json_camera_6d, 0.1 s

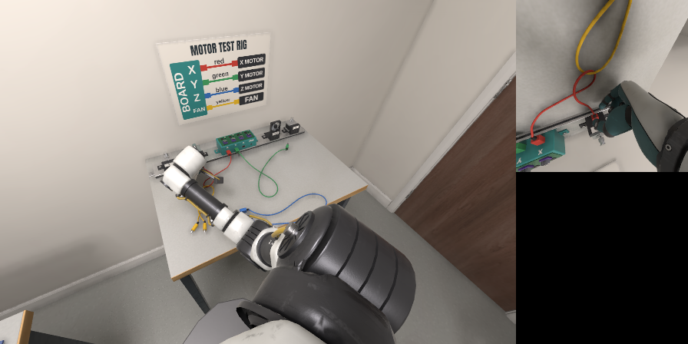R -235 -23 832, 5 -40 92, -57 74 35, 12, tips 15 28 124, 15 66 125, 6 43 74, -10 40 66, -21 39 60. Base. Head -58 45. Camera 632, 3 -70 -72
{"arm": {"position": [-0.235, -0.023, 0.832], "rotation": [0.820, 0.541, 0.188, -0.570, 0.743, 0.351], "gripper": 0.012, "thumb": [0.015, 0.028, 0.124], "index": [0.015, 0.066, 0.125], "middle": [0.006, 0.043, 0.074], "ring": [-0.010, 0.040, 0.066], "little": [-0.021, 0.039, 0.060]}, "base": [0.000, 0.000, 0.000], "head": [-1.011, 0.777]}

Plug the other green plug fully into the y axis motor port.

{"arm": {"position": [-0.242, -0.016, 0.788], "rotation": [0.797, 0.570, 0.198, -0.602, 0.734, 0.312], "gripper": 0.012, "thumb": [0.015, 0.027, 0.124], "index": [0.015, 0.066, 0.125], "middle": [0.006, 0.044, 0.074], "ring": [-0.010, 0.040, 0.066], "little": [-0.021, 0.039, 0.060]}, "base": [0.000, 0.000, 0.000], "head": [-1.010, 0.777]}
